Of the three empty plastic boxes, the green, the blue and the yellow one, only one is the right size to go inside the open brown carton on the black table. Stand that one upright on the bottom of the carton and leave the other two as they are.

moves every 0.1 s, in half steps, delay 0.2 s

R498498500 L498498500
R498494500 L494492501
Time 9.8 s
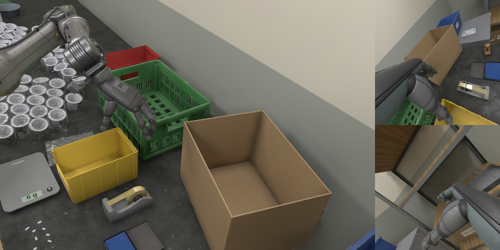C538 R476704206597509524525496403114t518487647i525624648m505625649r485625645l467623622e335710230 L465655440500600500402500518114t518513647i525376648m505376649r485375645l467377622e403613523

R498482500e502484500 L496482500e502488500
R498466500e502468502 L498466500e504478500
R498446500e502452500 L500448502e504460500
R498432500e502442496 L498434502e502440500
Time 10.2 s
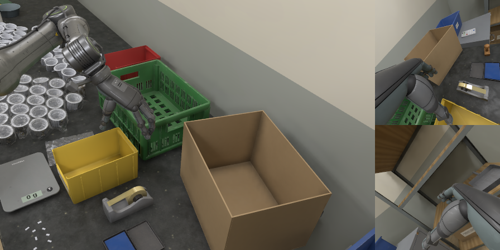C538 R476702206597509524525496403114t518487647i525624648m505625649r485625645l467623622e335708229 L464653440500600500402500518114t518513647i525376648m505376649r485375645l467377622e402610523

R498430500e502440496 L498430502e500436500
R498436498e502442498 L496434500e502442500
R498442498e502444500 L496440500e502448500
R500446498e502446502 L498446500e504454500
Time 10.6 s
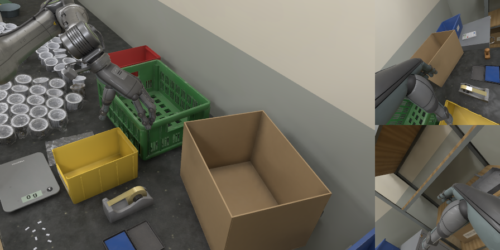C538 R476691206597509524525496403114t518487647i525624648m505625649r485625645l467623622e335698229 L464642440500600500402500518114t518513647i525376648m505376649r485375645l467377622e402600523

R498444500e502446502 L498444500e504452500
R498444500e502446502 L498444500e504454500
R498448500e502448504 L496448500e504456500
R498460500e503454508 L496460500e506470501
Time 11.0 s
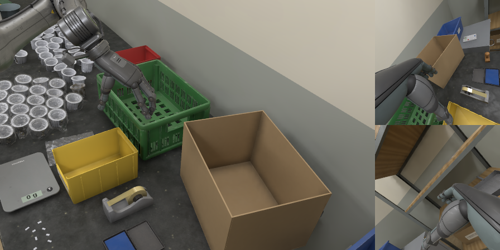C538 R476682206597509524525496403114t518487647i525624648m505625649r485625645l467623622e335690229 L465634440500600500402500518114t518513647i525376648m505376649r485375645l467377622e402591523

Re503470508 L496476500
hold
hold
L498496502
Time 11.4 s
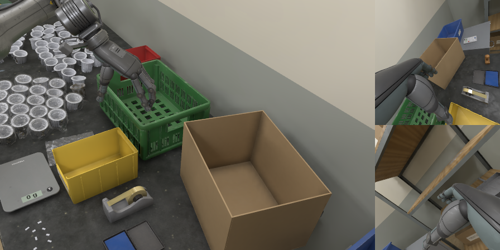C538 R476678206597509524525496403114t518487647i525624648m505625649r485625645l467623622e335684230 L464629440500600500402500518114t518513647i525376648m505376649r485375645l467377622e403587523

hold
hold
L498498500
L502506500500502502500t500497501i500504501m500504500r500504500l500503501
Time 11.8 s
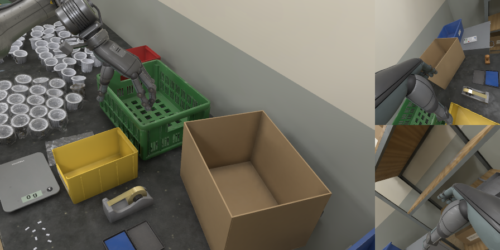C538 R476678206597509524525496403114t518487647i525624648m505625649r485625645l467623622e335684230 L465629440500600500402500518114t518513647i525376648m505376649r485375645l467377622e403586523

L505514495500506504500t500493501i500507501m500507500r500507500l500505503
L513526490501514510500t500490501i500509500m500510500r500510500l500507503
L518538486502520514500t500490500i500509500m500510500r500510500l500506503
L524554479504528520500t500490500i500509500m500510500r500510500l500505502
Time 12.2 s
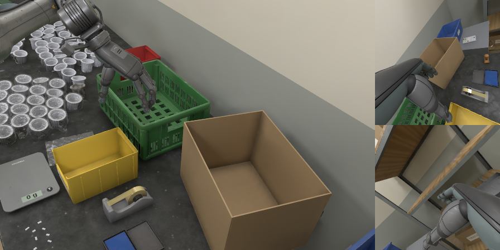C538 R476678206597509524525496403114t518487647i525624648m505625649r485625645l467623622e335684230 L466631440498600500402498521104t518505648i525384650m505383649r485382645l467382625e406594522

L525566475505534524500t500490500i500510500m500510500r500510500l500505502
L517576474505538524500t500489500i500510500m500511500r500511500l501507503
L505580477505542522500t500489500i500510500m500511500r500511500l501508503
L488582483504546518500t500490500i500510500m500511500r500510500l500510502
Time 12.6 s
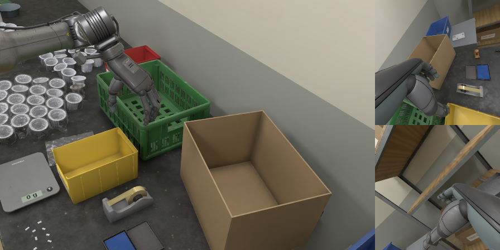C538 R476678206597509524525496403114t518487647i525624648m505625649r485625645l467623622e335684230 L469641436486599504408486537078t518492648i525397649m505397649r485396645l467390628e419621514

L471584489502548514500t500491500i500511500m500511500r500510500l500510500
L457584495499550510500t500491500i500511500m500510500r500510500l500510500
L450584500497550508500t500491500i500511500m500510500r500511500l500509500
L440582503498550504500t500491500i500506500m500505500r500505500l500510500
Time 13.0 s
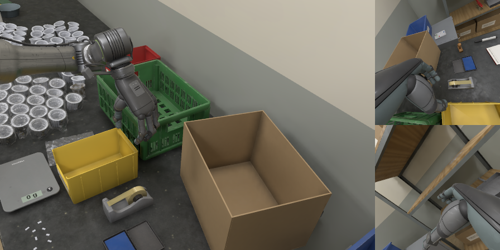C538 R476678206597509524525496403114t518487647i525624648m505625649r485625645l467623622e334684230 L466654435478597510423477559051t518480648i525411649m505411649r485410645l467404630e418637508

L432580502498548500500t500497500i500505500m500505500r500505500l500510500
L430570502502544496500t500496500r500503500l500504500
L432558500501536494500t500496499i500503499m500501500l500503500
L441544499503528492500t501487497i500507498m500503499
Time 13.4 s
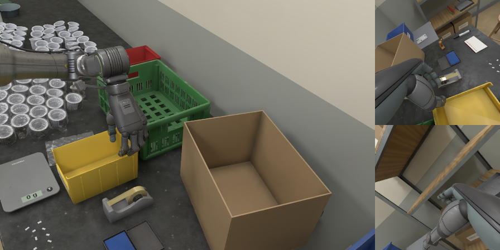C538 R476678206597509524525496403114t518487647i525624648m505625649r485625645l467623622e335684230 L456667435481597515442476578036t518472648i525419649m505418649r485418645l467415630e408644509

L455530497503520492500t500499500i501500500m500501500
L470518500i500498501
L484508500
L492502501500502500500
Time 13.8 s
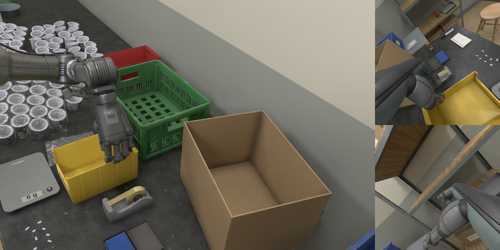C538 R476678206597509524525496403114t518487647i525624648m505625649r485625645l467623622e335684230 L449674435487597519451477584030t518468648i525421649m505420649r485418645l467416630e400648511

L496500500500502500500
hold
hold
L496508498
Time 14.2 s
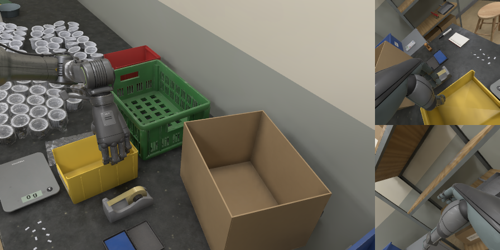C538 R476678206597509524525496403114t518487647i525624648m505625649r485625645l467623622e335684230 L448674435488597519452477585032t518469648i525420649m505420649r485418645l467416630e399648511

L496522498
L494540497498500502500
L492552497
L492560497498500502500
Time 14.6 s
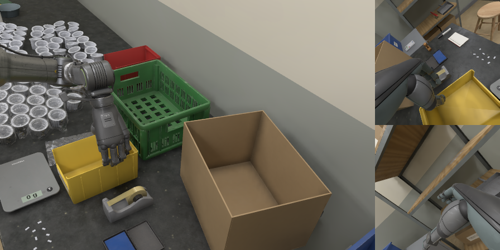C538 R476678206597509524525496403114t518487647i525624648m505625649r485625645l467623622e335684230 L448677435487597519453477585032t518469648i525420649m505420649r485418645l467416630e398651509

L494562499t500498500i500502500m500502500r500502500l500502500
L496558498t500495500i500505500m500505500r500505500l500505500
L498550498t501490498i500505499m500502499
L498538500t500499500i500502500m500501500r500501500l500501500
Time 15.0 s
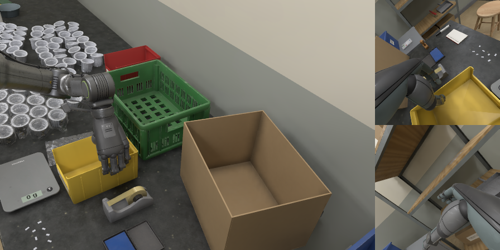C538 R476678206597509524525496403114t518487647i525624648m505625649r485625645l467623622e335684230 L447687434486597518453477585027t518467648i525422649m505422649r485421645l467419630e392662504

L498528500t500499500i500502500m500501500r500501500l500501500
L498516500t501489497i500507498m500504499
Lt499501500i500499500m500501500
Lt499504501i500497501
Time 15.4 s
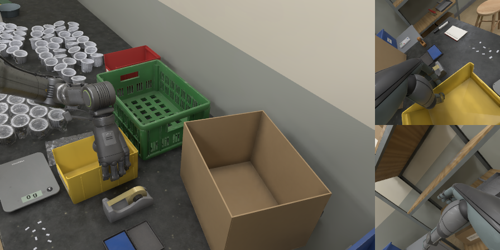C538 R476678206597509524525496403114t518487647i525624648m505625649r485625645l467623622e335684230 L447693434486597518453477585017t519461647i525427649m505424649r485423645l467421630e388667501

Lt499505502i500498501m500500501r500502500l500502500
Lt500498501i500504500m500504500r500505500l500506500
Lt500496500i500505500m500505500r500505500
Lt500495500i500505500m500505500r500505500l500506500
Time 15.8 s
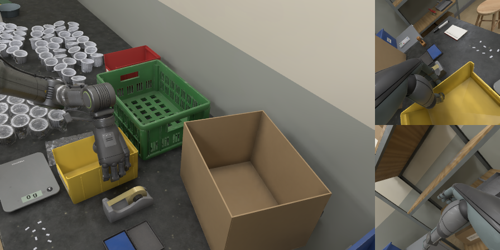C538 R476678206597509524525496403114t518487647i525624648m505625649r485625645l467623622e335684230 L447693434486597518453477585019t518462648i525427649m505426649r485426645l467424630e388667500

Lt500495500i500505500m500505500r500505500l500506500
Lt500496500i500505500m500505500r500505500l501506500
Lt500495500i500505500m500505500r500505500l501506500
Lt500495500i500506500m500505500r500505500
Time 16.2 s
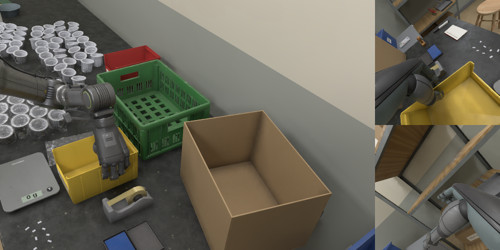C538 R476678206597509524525496403114t518487647i525624648m505625649r485625645l467623622e335684230 L447693434486597518453477585006t518456648i525433649m505433649r485433645l467432630e388667500

Lt500499500m500505500r500505500
Lt501486495i500507497m500502498r500505500l500503500
Lt503472487i499514493m500505496
Lt505461480i498520490m500507495
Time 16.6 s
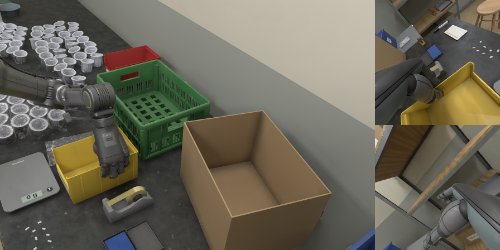C538 R476678206597509524525496403114t518487647i525624648m505625649r485625645l467623622e335684230 L447693434486597518453477585000t518455648i525437650m505438649r485439645l467436630e388667500

Lt504464482i498521490m501508496r501506497
Li497522490m501509496r501507497
hold
hold
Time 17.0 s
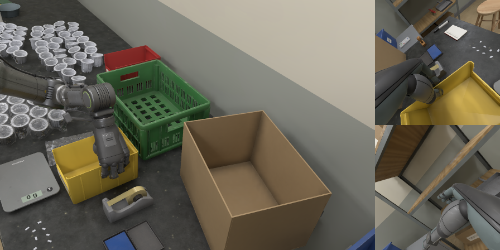C538 R476678206597509524525496403114t518487647i525624648m505625649r485625645l467623622e335684230 L447693434486597518453478585000t518452647i524436649m505437648r485440645l467438630e388667501

hold
hold
L496496500
hold
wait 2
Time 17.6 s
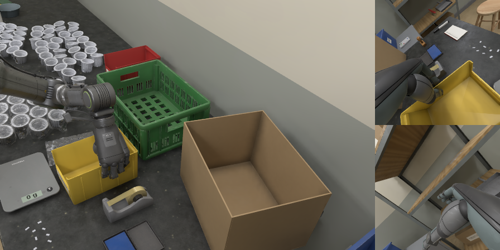C538 R476678206597509524525496403114t518487647i525624648m505625649r485625645l467623622e335684230 L447693434486597518453478585000t518452647i525436649m505438648r485441645l467438630e388667501

L498486500500500502500
L498474500
L500454500498500504500
L502436500499500506500m500507497
L504410500497498508500
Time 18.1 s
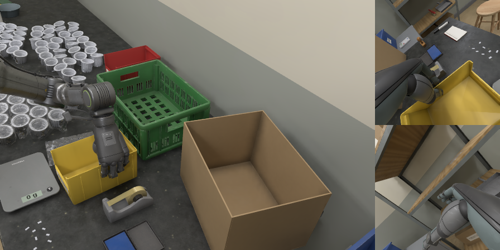C538 R476678206597509524525496403114t518487647i525624648m505625649r485625645l467623622e335684230 L447691434486597517453478585000t519452647i525436649m505438648r485441645l467438630e390664503

L508390497497498510500
L512374497495494511500
L517364494493490511500
L525360493493486507500
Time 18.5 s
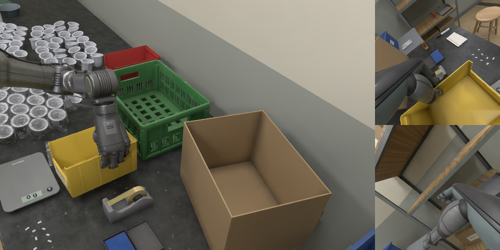C538 R476678206597509524525496403114t518487647i525624648m505625649r485625645l467623622e335684230 L448677434482597515453478586000t519452647i525436650m504438648r485442644l467438630e400649510

L533358492493482505500
L545362489492478503500
L557366487492476501500t503464482i499523489
L569374488494472497500
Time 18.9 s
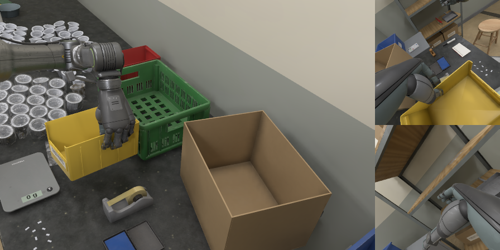C538 R476678206597509524525496403114t518487647i525624648m505625649r485625645l467623622e335684230 L452655432477597509448480583000t519452647i525436649m504438648r485442645l467438630e411628515

L581382489495472495500
L591392489495470493500
L600400490495470491500
L606408490495468491500
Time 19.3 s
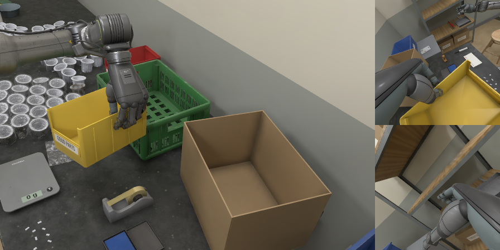C538 R476678206597509524525496403114t518487647i525624648m505625649r485625645l467623622e335684230 L464636430478598502435484575000t518452647i522436649m504438648r485443644l467438630e423619512

L611414489495468489500
L615422489495468489500
L619428488495468489500
L623436488495470489500i501524488m501506497
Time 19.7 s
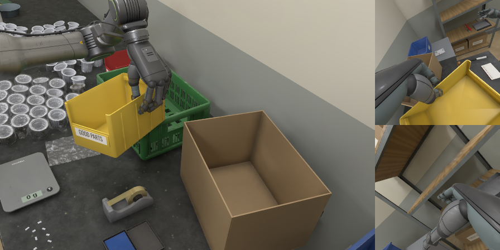C538 R476678206597509524525496403114t518487647i525624648m505625649r485625645l467623622e335684230 L482621428484599495423491563000t518452647i522436649m504438648r485443644l467438630e436619502

L626442489495470489500
L630452493497468488500
L632460495497466490500t502464482i497522490
L634472496499464492500
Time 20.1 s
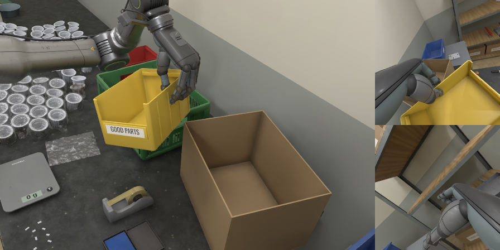C538 R476678206597509524525496403114t518487647i525624648m505625649r485625645l467623622e334684230 L502611426491599489413498549000t519453648i526437649m505438648r485441645l467438630e450619489

L637482498499464494500
L639496500502462498500
L641508500504460502500
L637522498507456505500
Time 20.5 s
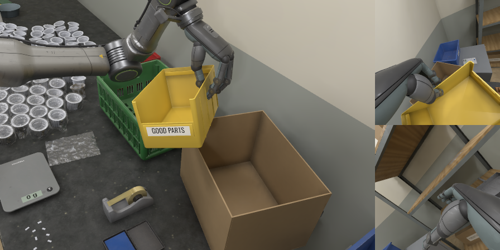C538 R476678206597509524525496403114t518487647i525624648m505625649r485625645l467623622e334684230 L524607425497599485405502531000t519453648i527437649m505438648r485441645l467438630e461619474

L632532495509454509500
L622540494512454513500
L612546493514456515500
L594544493514462515500
